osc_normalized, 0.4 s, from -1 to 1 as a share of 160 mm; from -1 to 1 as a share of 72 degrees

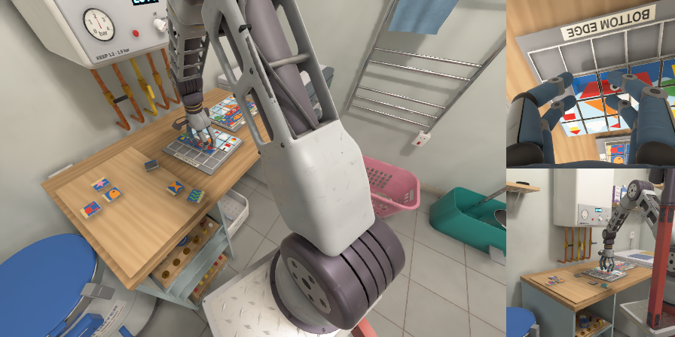R 875 16 860, 0 0 -100, 96 28 0, 42, tips 18 -29 147, 18 29 147, -18 29 147, -18 -29 147. Base. Camera 290 148 1345, 56 -35 -75, -53 -85 0

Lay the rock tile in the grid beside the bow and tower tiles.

[0.071, 0.444, 0.011, -0.003, 0.001, -0.502, 0.33, 0.000, 0.000, 0.000, 0.000, 0.000, 0.000, 0.000, 0.000, 0.000, 0.000, 0.000, 0.000, 0.000, 0.000, 0.000]
